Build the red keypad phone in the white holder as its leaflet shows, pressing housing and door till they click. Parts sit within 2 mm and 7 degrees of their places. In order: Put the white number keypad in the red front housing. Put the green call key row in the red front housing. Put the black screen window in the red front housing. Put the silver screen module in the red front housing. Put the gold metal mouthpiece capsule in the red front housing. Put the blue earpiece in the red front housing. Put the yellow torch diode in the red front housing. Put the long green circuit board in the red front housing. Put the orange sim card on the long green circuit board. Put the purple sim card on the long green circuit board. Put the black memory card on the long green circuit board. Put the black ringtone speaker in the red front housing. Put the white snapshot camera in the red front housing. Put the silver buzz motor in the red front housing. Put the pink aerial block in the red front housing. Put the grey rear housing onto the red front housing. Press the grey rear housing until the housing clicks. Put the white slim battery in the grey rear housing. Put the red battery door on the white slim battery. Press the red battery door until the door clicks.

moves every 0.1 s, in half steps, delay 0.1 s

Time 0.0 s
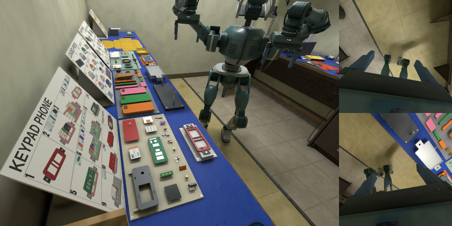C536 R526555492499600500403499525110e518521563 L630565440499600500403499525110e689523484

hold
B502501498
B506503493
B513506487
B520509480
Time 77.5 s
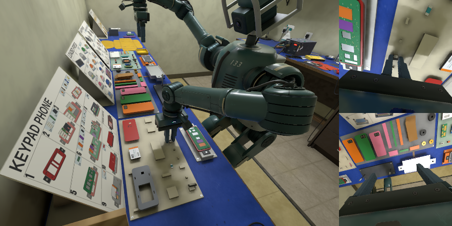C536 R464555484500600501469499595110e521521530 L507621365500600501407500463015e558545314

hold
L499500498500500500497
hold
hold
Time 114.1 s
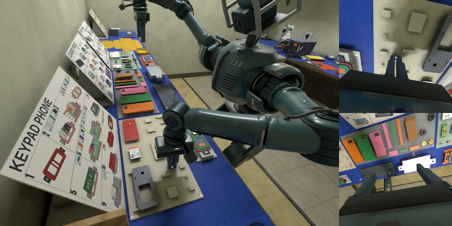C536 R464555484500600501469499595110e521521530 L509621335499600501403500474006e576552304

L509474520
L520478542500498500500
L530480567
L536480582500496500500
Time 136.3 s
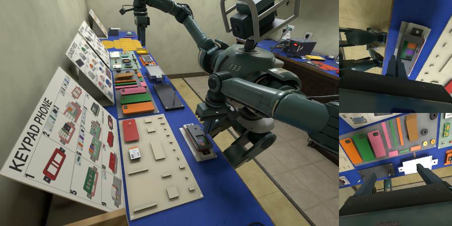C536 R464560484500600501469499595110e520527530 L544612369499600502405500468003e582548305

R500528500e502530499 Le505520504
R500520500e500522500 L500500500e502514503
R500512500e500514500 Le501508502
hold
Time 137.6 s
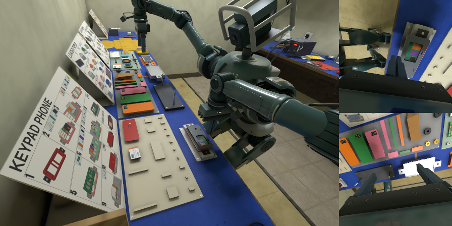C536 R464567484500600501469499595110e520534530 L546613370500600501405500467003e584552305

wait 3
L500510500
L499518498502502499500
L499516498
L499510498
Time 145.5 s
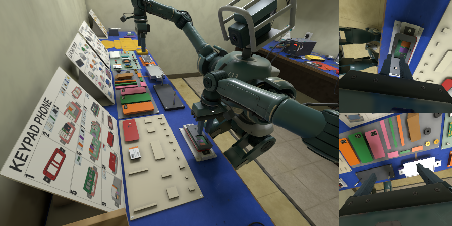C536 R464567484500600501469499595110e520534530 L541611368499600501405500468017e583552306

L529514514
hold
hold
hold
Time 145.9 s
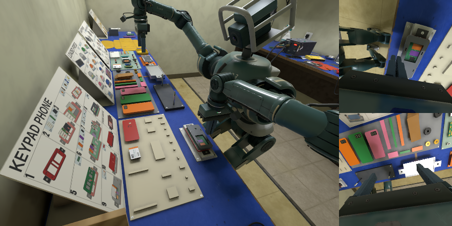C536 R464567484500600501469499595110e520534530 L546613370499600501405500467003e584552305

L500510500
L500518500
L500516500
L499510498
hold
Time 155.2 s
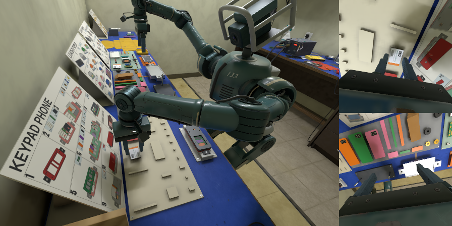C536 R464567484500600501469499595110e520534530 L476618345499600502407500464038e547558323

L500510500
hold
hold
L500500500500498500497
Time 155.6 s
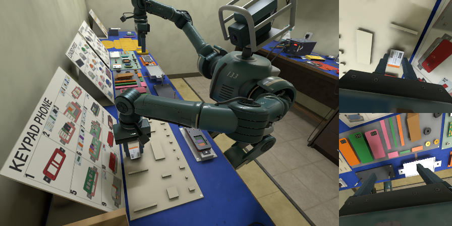C536 R464567484500600501469499595110e520534530 L476619345499600502407500464038e547559323

L500500500500498500496
hold
L500500500500500500497
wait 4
L500490500
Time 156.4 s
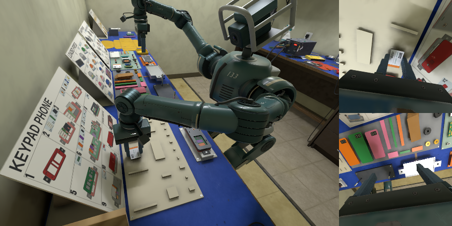C536 R464567484500600501469499595110e521534530 L476619345499600502407500463033e547559323

L504480502
L522480507500502500500
L544484510e532480480
L568486516
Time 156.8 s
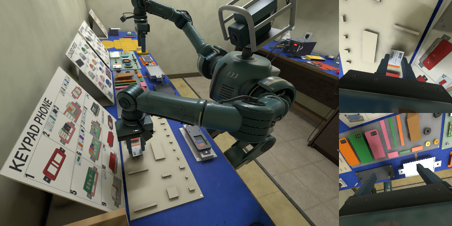C536 R464568484500600501469499595110e521534530 L479616346499600502407500464033e549558322

L583484520499502498500
L589484523
L591488524502502499500
L589492523502502499500
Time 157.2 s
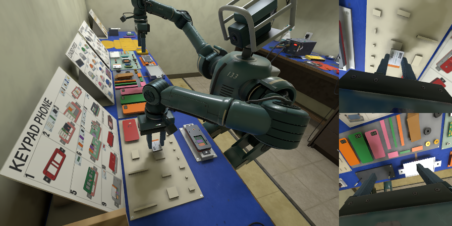C536 R464567484500600501469499595110e520534530 L497613351499600501406500465033e560554314

L589492523e556494475
L589494523e557492480
L592496523500502500500
L589498523
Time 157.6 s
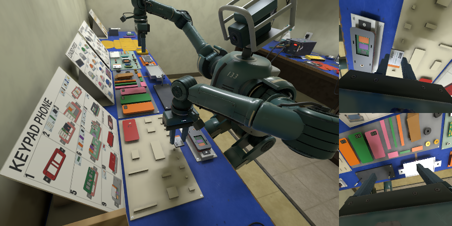C536 R464567484500600501469499595110e520534530 L514612355499600501406500466033e573553308

L587500522500502497500
L575504520500502497500
L556506514
L530512508
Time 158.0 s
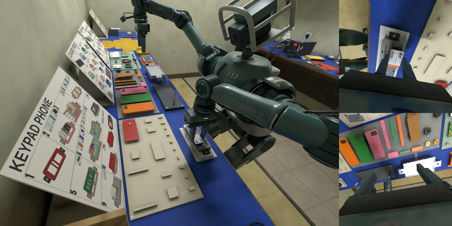C536 R464567484500600501469499595110e520534530 L532612359499600501406500467033e584555304

L510516503
hold
L500504500
hold
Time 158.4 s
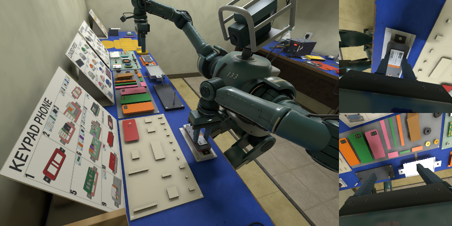C536 R464567484500600501469499595110e520534530 L536614360500600501405500467033e585557303

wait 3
L500500500
hold
hold
L500500500500502500505
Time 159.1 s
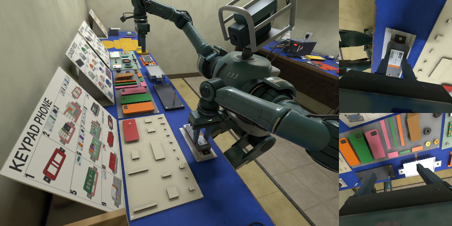C536 R464567484500600501469499595110e521534530 L536614360500600501405500467033e585557303

hold
L500500500500500500500
hold
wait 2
L477492506e481484508
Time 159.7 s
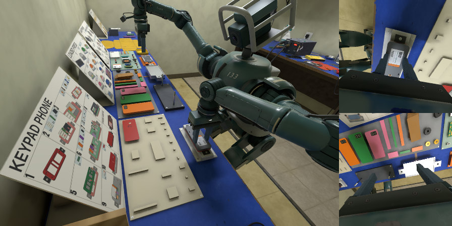C536 R464567484500600501469499595110e521534530 L536614360500600501405500468038e585557303

L454486511e459472519
L430488515
L417496517500500500524
L409500520
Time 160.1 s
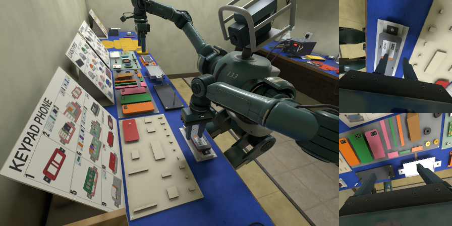C536 R464567484500600501469499595110e520534530 L527612362500600501405500468038e578553307

L409502520
L409506520
L409508520e432496543
L409508520
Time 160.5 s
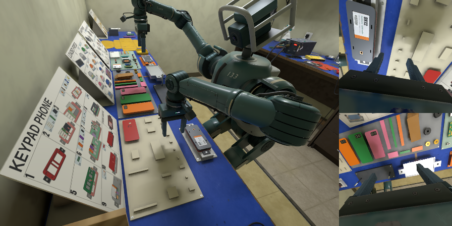C536 R464567484500600501469499595110e521534530 L510612366501600501405501468062e561551315

L409506520
L409508520
L409508520
L409510520
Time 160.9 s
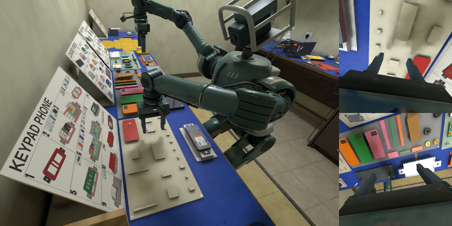C536 R464567484500600501469499595110e521534530 L490614371501600501405501468062e547552326

L411512519
L426512516
L443510513
L469506508
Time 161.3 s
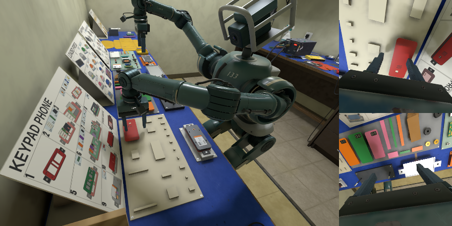C536 R464568484500600501469499595110e521534530 L470616375501600501405501468062e535557340

hold
hold
hold
hold
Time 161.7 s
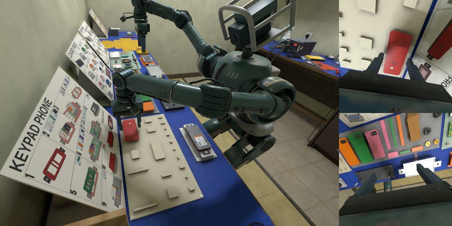C536 R464567484500600501469499595110e521534530 L466617376500600501405500468062e532559343

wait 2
L500508500
L499514498501500502500
L499514498
L500510500
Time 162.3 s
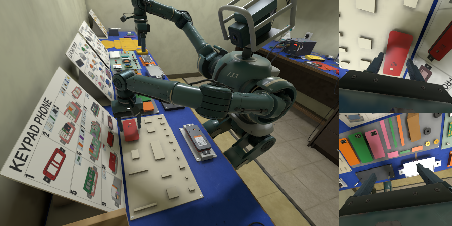C536 R464567484500600501469499595110e521534530 L466619376499600501405500468062e532559342

hold
hold
L500500500500500500497
L500500500500500500496
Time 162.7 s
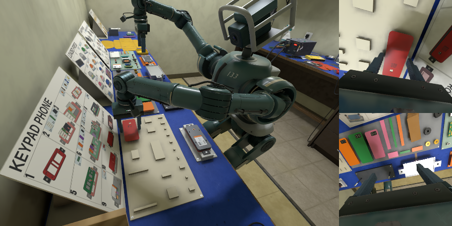C536 R464567484500600501469499595110e520534530 L466620376499600502405500468062e532560342

L500500500500500500497
hold
L500500500500500500497
hold
hold
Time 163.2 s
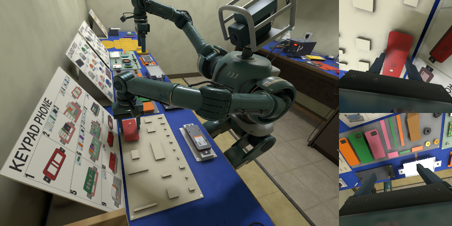C536 R464567484500600501469499595110e521534530 L466620376499600502405500468055e532560342

hold
L500488500
L504480499
L525480497
L549484493e532472463
L575484489
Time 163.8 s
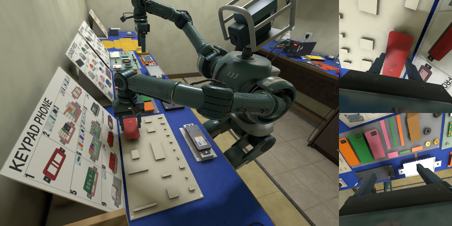C536 R464568484500600501469499595110e520534530 L468617376499600502405500468055e534558340

L594484485
L602486485
L604488485
L603490486
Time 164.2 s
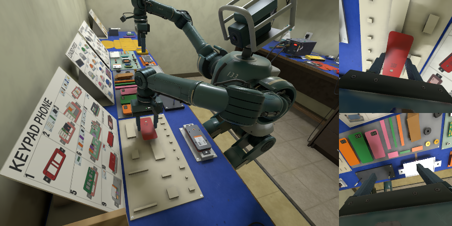C536 R464567484500600501469499595110e520534530 L487614373498600502405499468055e546552327

L604490485e569490452
L603494483e570490458
L602498485
L603500486
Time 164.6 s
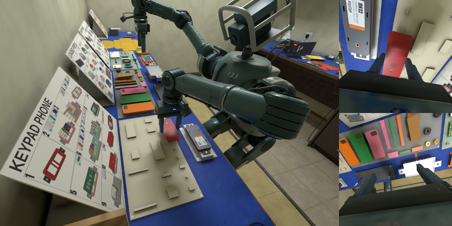C536 R464568484500600501469499595110e520534530 L506612370498600502405499468055e561550316

L601500487
L584502487
L564504489
L535510495
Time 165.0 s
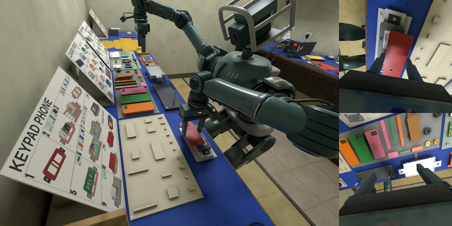C536 R464567484500600501469499595110e520534530 L530612367498600502405499468055e577552307

L513514498
hold
L500504500
hold
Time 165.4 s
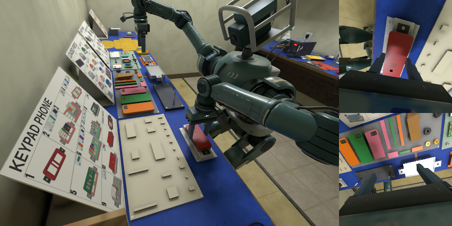C536 R464568484500600501469499595110e520534530 L535614366499600502405500468055e580554306

hold
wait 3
L500500500500500500505
hold
hold
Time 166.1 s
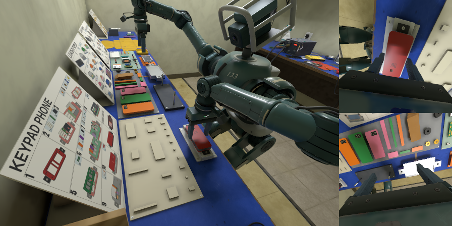C536 R464567484500600501469499595110e520534530 L535614366499600502405500468060e580554306

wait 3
L500494500
L500488500499500498500
L500488500
Le501490504
